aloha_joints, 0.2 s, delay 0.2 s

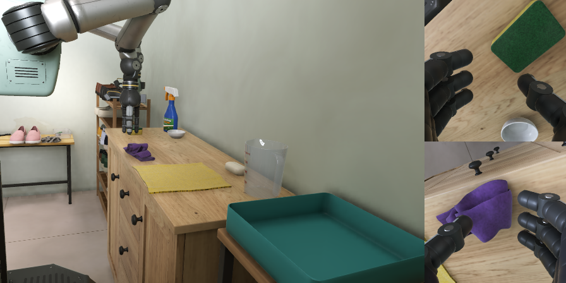R joints 114 -4 -113 111 -65 17 126, 371 38 92, -2 -12 -99, 24 96 -12, 45, tips 0 -32 145, 23 30 147, 0 31 147, -23 31 147. L joints 128 61 -134 119 -73 13 13, 440 345 118, -3 -5 -100, 64 77 -5, 45, tips 0 32 145, 23 -30 146, 0 -30 147, -23 -30 147. Torso joints 671. Base. Camera 127 -1243 353, 41 89 -22, 91 -40 7
[2.230, 1.070, -2.333, 2.072, -1.266, 0.231, 0.221, 0.36, 0.000, 0.032, 0.145, 0.023, -0.030, 0.146, 0.000, -0.030, 0.147, -0.023, -0.030, 0.147, 1.991, -0.074, -1.977, 1.941, -1.129, 0.302, 2.206, 0.36, 0.000, -0.032, 0.145, 0.023, 0.030, 0.147, 0.000, 0.031, 0.147, -0.023, 0.031, 0.147, 0.671, 0.000, 0.000, 0.000]

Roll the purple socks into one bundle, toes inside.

[2.232, 1.070, -2.332, 2.073, -1.267, 0.233, 0.221, 0.36, 0.000, 0.032, 0.145, 0.023, -0.030, 0.146, 0.000, -0.030, 0.147, -0.023, -0.030, 0.146, 1.995, -0.117, -1.981, 1.904, -1.133, 0.333, 2.258, 0.36, 0.000, -0.033, 0.145, 0.023, 0.031, 0.147, 0.000, 0.031, 0.147, -0.023, 0.031, 0.147, 0.670, 0.000, 0.000, 0.000]
